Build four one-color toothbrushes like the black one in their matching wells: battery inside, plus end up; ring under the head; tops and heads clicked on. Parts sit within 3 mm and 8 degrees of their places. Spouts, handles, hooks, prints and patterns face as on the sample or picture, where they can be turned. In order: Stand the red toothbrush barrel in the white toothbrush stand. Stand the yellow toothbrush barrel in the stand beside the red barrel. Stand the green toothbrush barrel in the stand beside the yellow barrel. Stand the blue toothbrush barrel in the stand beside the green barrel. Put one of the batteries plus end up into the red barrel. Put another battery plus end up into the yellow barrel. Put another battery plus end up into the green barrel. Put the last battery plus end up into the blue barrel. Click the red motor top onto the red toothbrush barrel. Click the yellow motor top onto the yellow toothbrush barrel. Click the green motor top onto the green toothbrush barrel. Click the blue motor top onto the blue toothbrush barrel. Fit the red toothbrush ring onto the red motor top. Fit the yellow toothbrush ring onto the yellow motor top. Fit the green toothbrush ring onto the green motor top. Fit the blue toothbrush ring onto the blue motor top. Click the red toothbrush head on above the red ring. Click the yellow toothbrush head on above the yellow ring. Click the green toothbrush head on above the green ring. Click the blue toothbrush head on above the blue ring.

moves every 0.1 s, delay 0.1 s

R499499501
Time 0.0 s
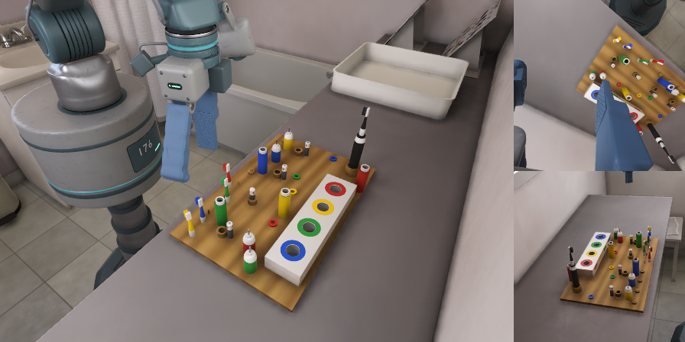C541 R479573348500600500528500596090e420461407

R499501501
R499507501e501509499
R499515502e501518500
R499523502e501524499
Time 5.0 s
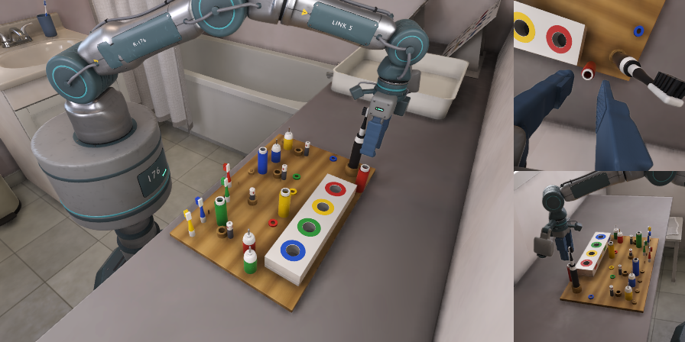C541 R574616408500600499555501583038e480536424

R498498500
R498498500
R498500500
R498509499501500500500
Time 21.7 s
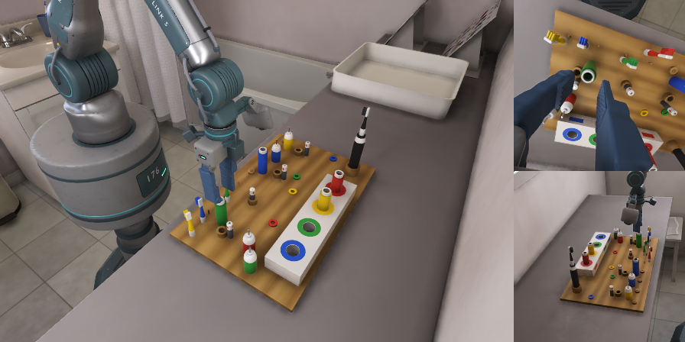C541 R482624377502600501555499583037e428488412

R497502501
R499499501
hold
R500500501
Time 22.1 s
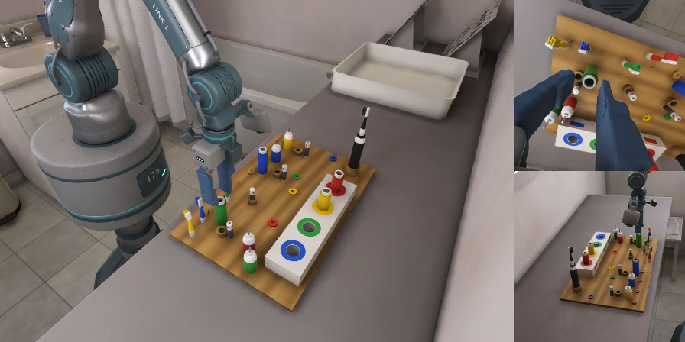C541 R481625377500600500555500583037e429488411

R500507501
R499514501
R499517502
R499515501
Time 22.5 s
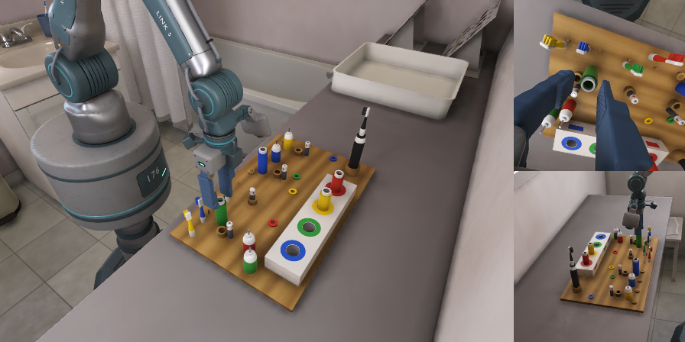C541 R481629377500600500555500583037e431490410

R499512501
R499509500
R498506500
R498505499500500499463
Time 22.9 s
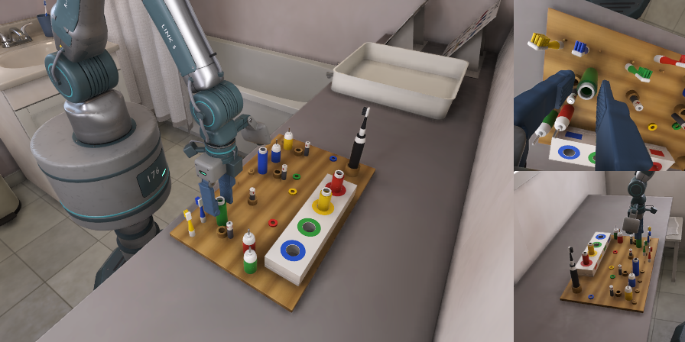C541 R481634377500600500555500583037e434492408

R498503499
hold
hold
hold
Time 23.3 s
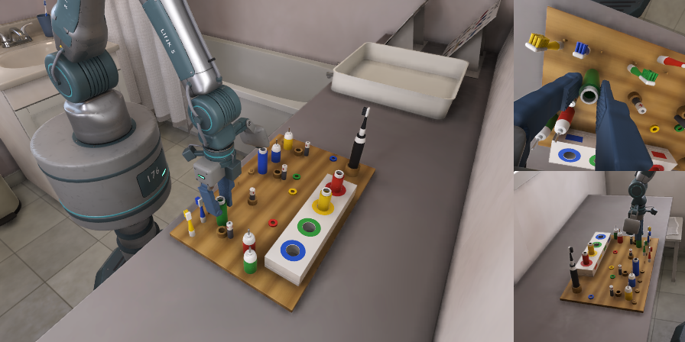C541 R480636376501600500555500583026e435493407

R500499501
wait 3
R499499501
R499498501
R499493501
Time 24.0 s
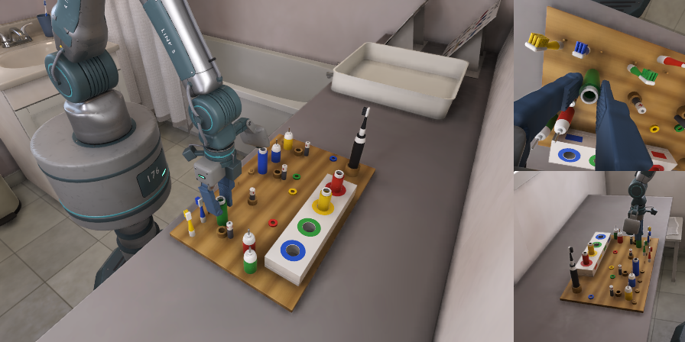C541 R480636376501600500555500583026e435493407

R501486500
R511476498
R525471495
R539473491
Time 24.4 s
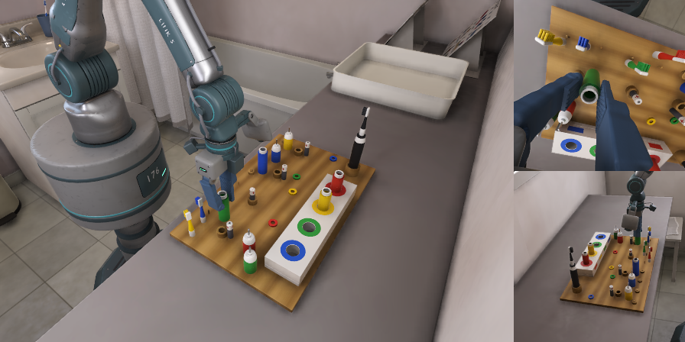C541 R483629375501600500555500583026e433491409

R548479489501500500500
R553485488
R554488488
R554491488
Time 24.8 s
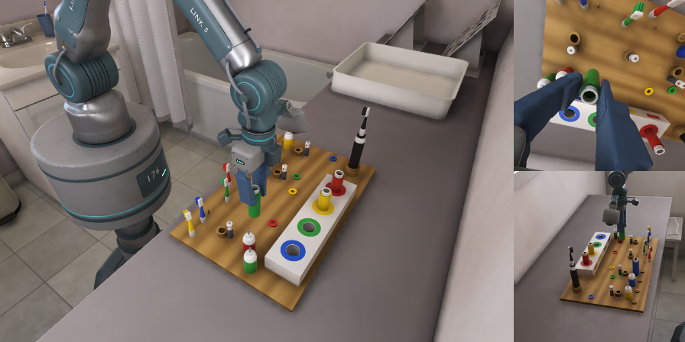C541 R503621371500600501555499583026e439494408

R554493488
R551498488500500498500
R545502490
R531506493
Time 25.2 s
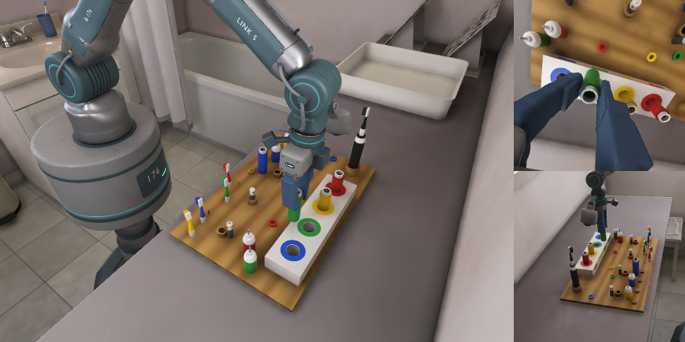C541 R525620366500600501555499583026e451504404

R517508497
R506505499
hold
hold
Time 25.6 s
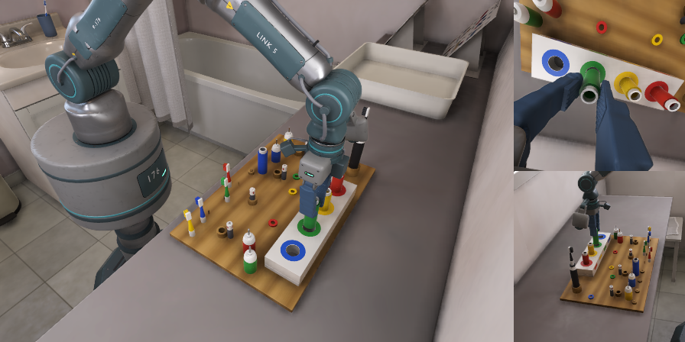C541 R532623364501600501555498583026e457511402

hold
R499499501
R499501501
R499503501
R499504501
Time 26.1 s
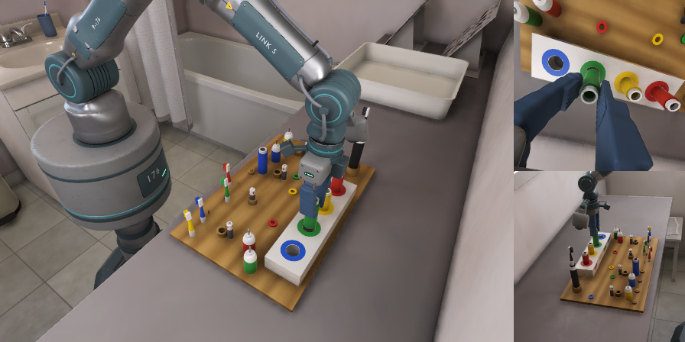C541 R531623364502600501555498583026e457511402

R499504501
R499505501
R499505501
R499505501
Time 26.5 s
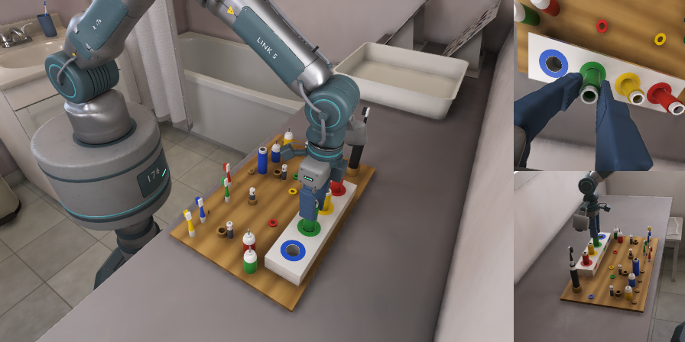C541 R531626364502600501555498583026e458512402

R499504501
R499505501
R499505501
R499505501
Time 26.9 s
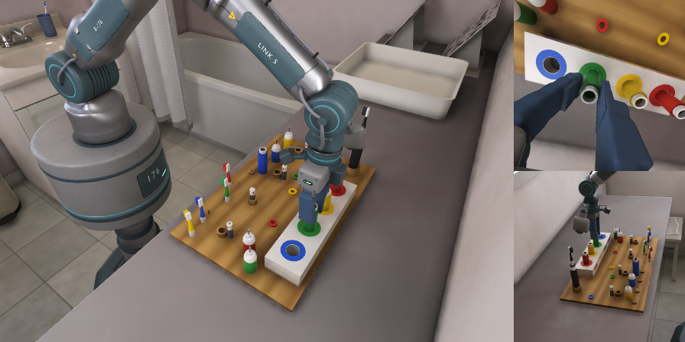C541 R531628364502600501555498583026e458513402

R499504501
R499504501
R499504501
R499504501
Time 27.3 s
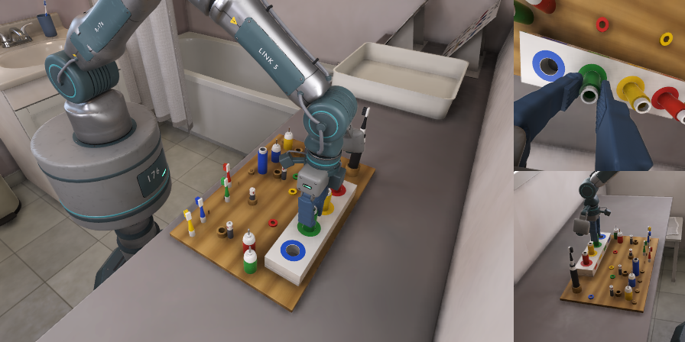C541 R531630364502600501555498583026e459514401

R499504501
hold
R499500501
hold
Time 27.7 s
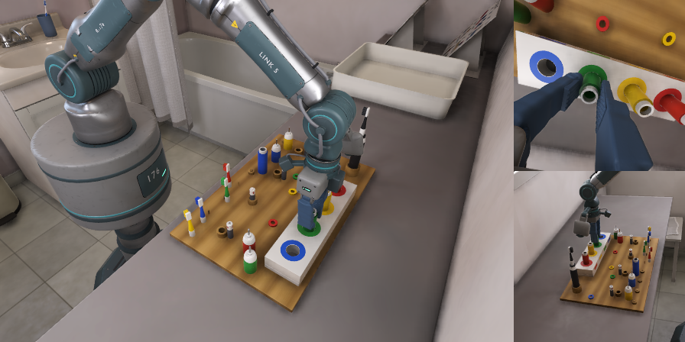C541 R531632364502600501555498583026e460515401

hold
R499499501500500500511
hold
R499498501
hold
R500498501
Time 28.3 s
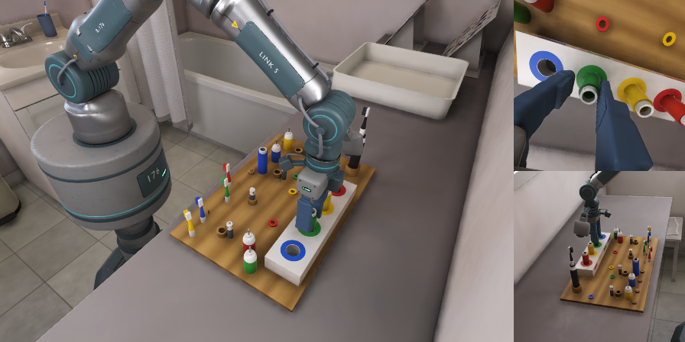C541 R531632364501600501555498583037e460515401

hold
hold
hold
R500497502
R500495503
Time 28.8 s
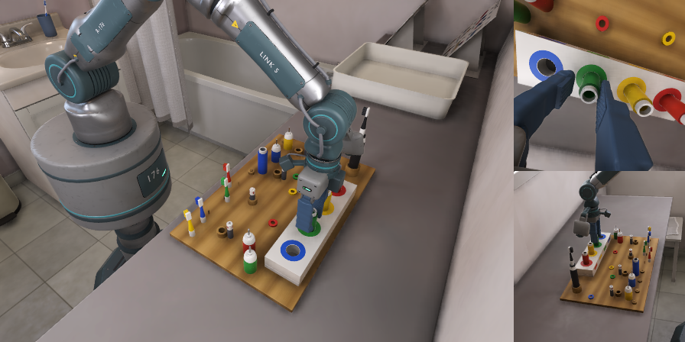C541 R532632364501600501555498583037e460515401

R500490504
R498484506
R493475515
R488469526
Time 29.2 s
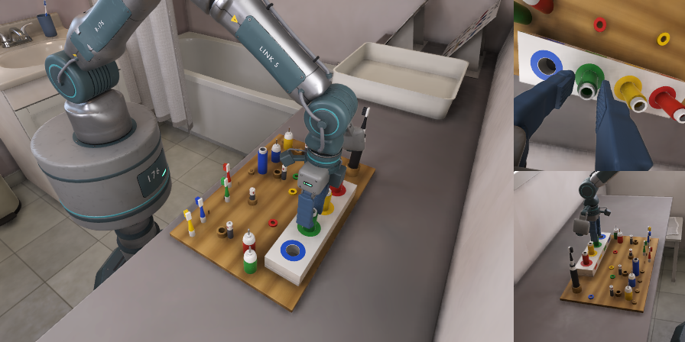C541 R532629366501600501555498583037e459513402

R482471539
R479479548500500501500
R478487553
R477492554500500501500
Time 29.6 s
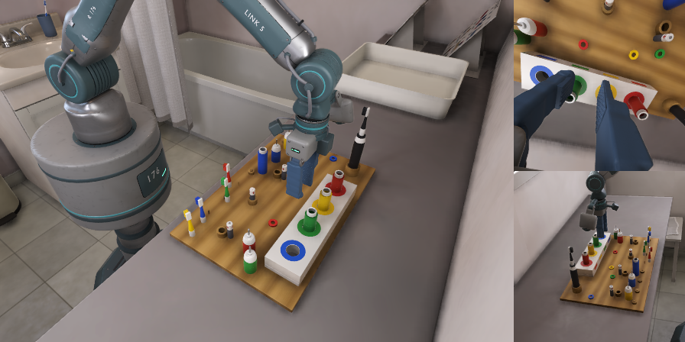C541 R525618380502600501555498583037e451502411

R476497554
R476501554
R477504554
R477507553500500501500
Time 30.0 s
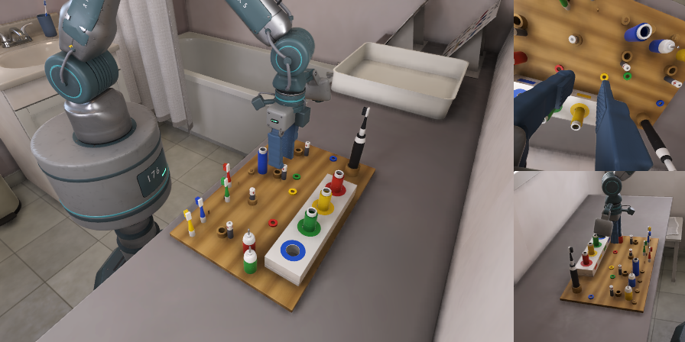C541 R516617401501600500555499583037e443494422

R478510549
R481513543
R487512530
R492511517
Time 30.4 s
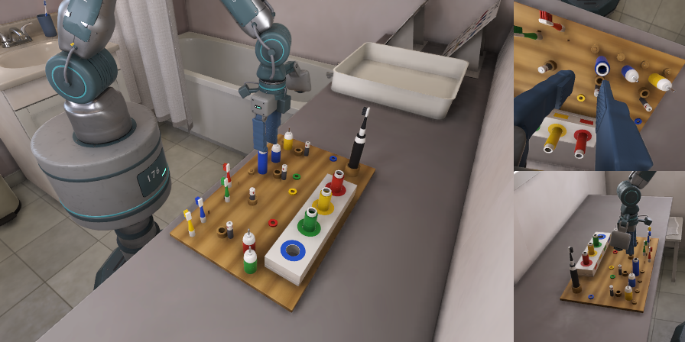C541 R508621421500600500555500583037e440490431

R496506506
hold
hold
hold
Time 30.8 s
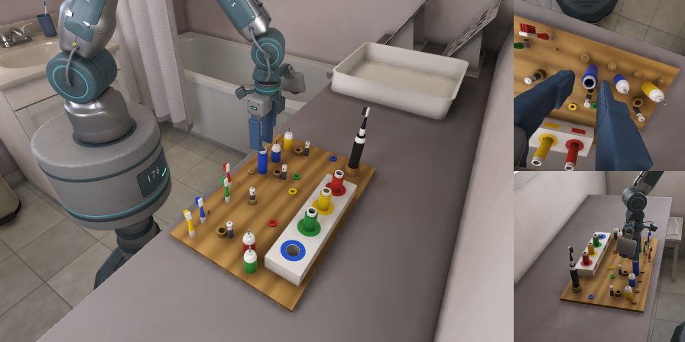C541 R506625426500600500555500583037e441491433

R500507500
R501515500
R501519501
R500516501
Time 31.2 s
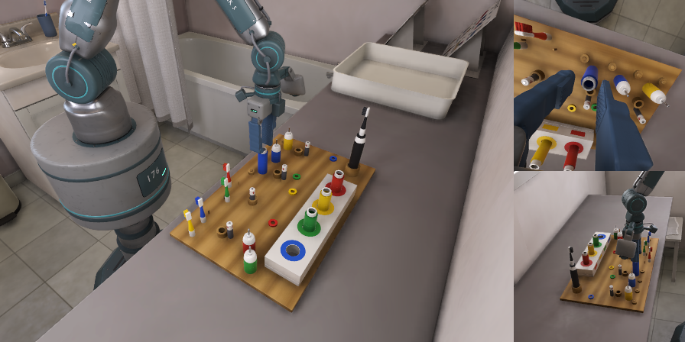C541 R506628426500600500555500583037e443492432

R499512500
R498509499
R498506498
R497505498500500499463
